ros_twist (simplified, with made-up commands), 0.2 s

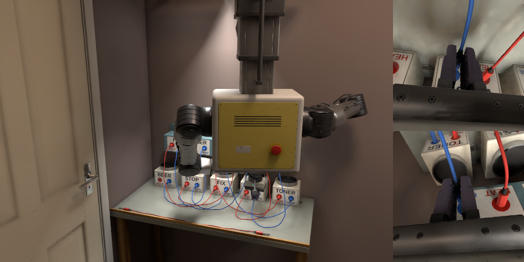R 420 -172 266, 11 -4 -99, 30 95 0, 11. L 412 -63 60, 20 -6 -98, 31 95 0, 10. Base. Camera -1231 137 838, 96 6 -26, 6 -100 -1

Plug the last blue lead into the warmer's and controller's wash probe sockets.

right_twist: {linear: {x: 0.024, y: -0.003, z: -0.007}, angular: {x: 0.00, y: 0.00, z: 0.00}}
right_gripper: {position: 0.000}
left_twist: {linear: {x: 0.047, y: -0.018, z: -0.014}, angular: {x: 0.00, y: 0.00, z: 0.00}}
left_gripper: {position: 0.000}
cmd_vel: {linear: {x: 0.000, y: 0.000}, angular: {z: 0.00}}
